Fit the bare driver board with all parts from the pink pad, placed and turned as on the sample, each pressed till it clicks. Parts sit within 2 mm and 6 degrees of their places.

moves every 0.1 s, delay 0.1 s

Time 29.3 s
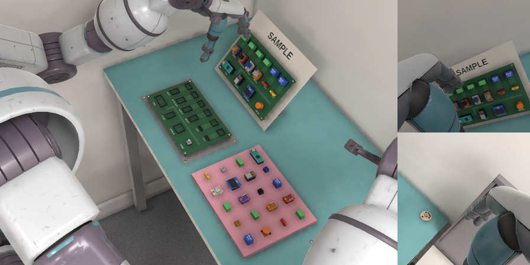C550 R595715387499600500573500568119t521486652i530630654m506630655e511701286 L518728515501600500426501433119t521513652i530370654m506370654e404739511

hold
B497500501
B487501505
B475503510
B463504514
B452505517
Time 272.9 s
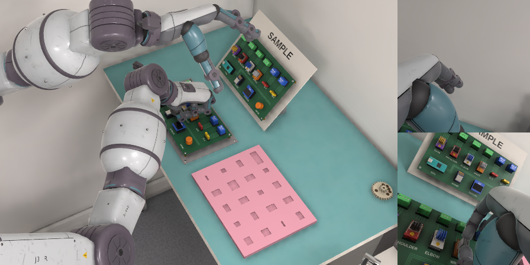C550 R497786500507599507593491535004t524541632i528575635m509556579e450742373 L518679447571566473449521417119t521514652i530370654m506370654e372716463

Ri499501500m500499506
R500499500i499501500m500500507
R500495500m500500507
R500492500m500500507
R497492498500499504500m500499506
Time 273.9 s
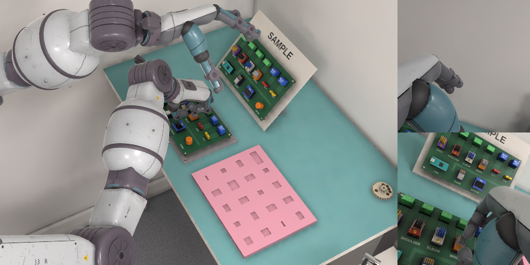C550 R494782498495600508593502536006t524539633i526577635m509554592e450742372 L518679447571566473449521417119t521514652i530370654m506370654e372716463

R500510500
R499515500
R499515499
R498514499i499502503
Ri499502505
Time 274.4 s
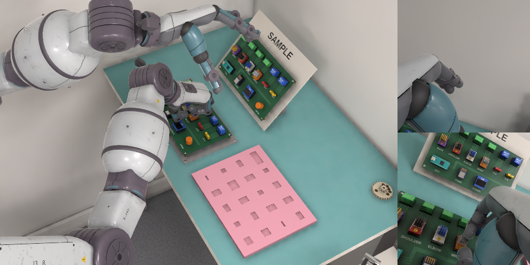C550 R494784499496599509593501536005t524539633i527576632m509554593e450743372 L517679446571566473449521417119t521514652i530370654m506370654e372716463

R498511499
R498502499498500502500i499503506e503498500
R498493499i499503507e505496501
R499493500
hold
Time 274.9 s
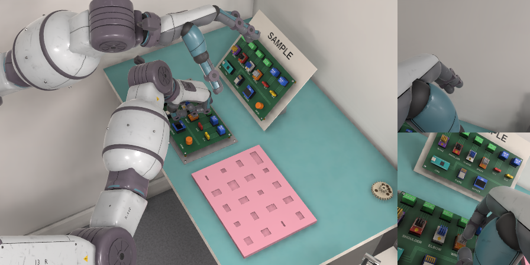C550 R493782498495600508593502536006t524539634i526577637m509554593e451742372 L518680447570566473449521417119t521514652i530370654m506370654e372716463

hold
Ri500500499
R500498499t500501500i500498497
R501485495t500497500i500502497
R503472489t500494500i499506498
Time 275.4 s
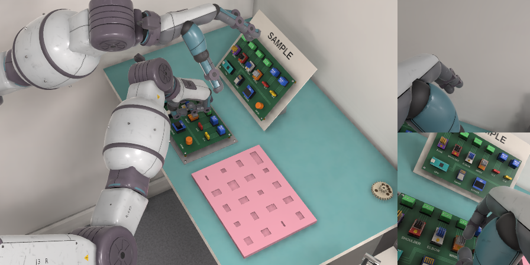C550 R493781498494600508593503536006t524540634i526577637m509554593e451742372 L518679447571566473449521417119t521514652i530370654m506370654e372716463

R506472480t500490501i499509499
R509481470t500491500i499509500
R512488459i499505500
R515490452e515506457
R516492448e516504453
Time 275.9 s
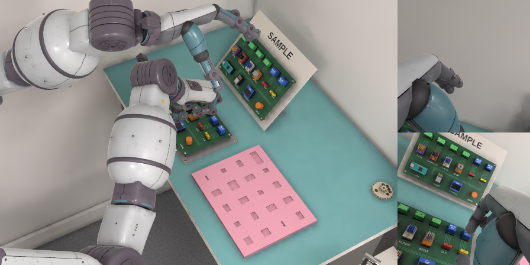C550 R498768483495600508593502536022t524528634i525588636m509554593e456743361 L518679447571566473449521417119t521514652i530370654m506370654e372716463

R515493448e513503453
R515496449e510502454
R514500451e508501454
R512502458
R510501467
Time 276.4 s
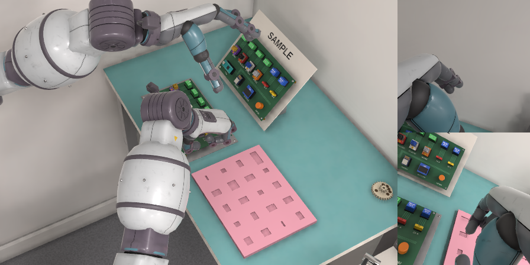C550 R506765455495600508593502536023t524528633i525588636m509554593e462745336 L518679447571566473449521417119t521514652i530370654m506370654e372716463

R507500478
R505501487
R501501495
R500501498
hold
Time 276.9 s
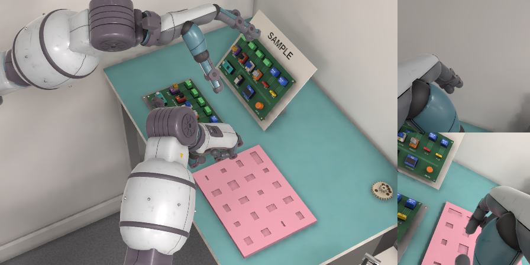C550 R508765447495600508593502537023t524528633i525588636m509554593e464745325 L518679447571566473449521417119t521514652i530370654m506370654e372716463

hold
hold
hold
hold
hold
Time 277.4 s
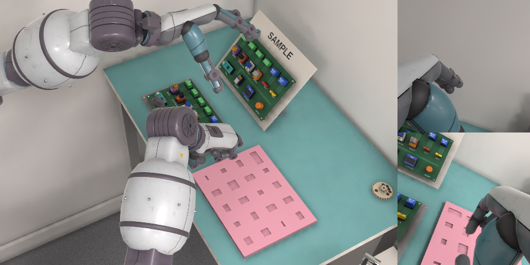C550 R508765446495600508593502536023t524528633i525588636m509554593e464745325 L518679447571566473449521417119t521514652i530370654m506370654e372716463

hold
hold
hold
hold
hold
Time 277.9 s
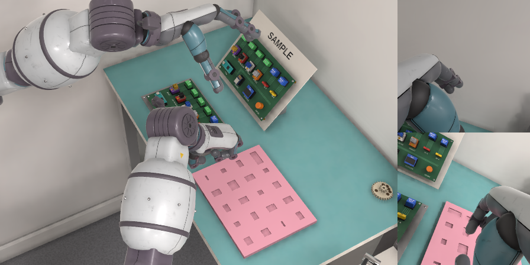C550 R508765446495600508593502536023t524528633i525588636m509554593e464745325 L518679447571566473449521417119t521514652i530370654m506370654e372716463

done
